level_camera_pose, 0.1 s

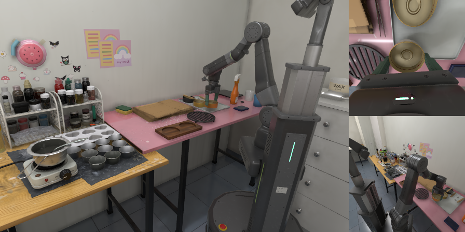R 276 447 1460, 1 100 0, 70 0 71, 91. Base. Camera 1292, 2 36 93, 100 -5 0
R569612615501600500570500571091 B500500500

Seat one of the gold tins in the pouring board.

R560611602500600499565500576086
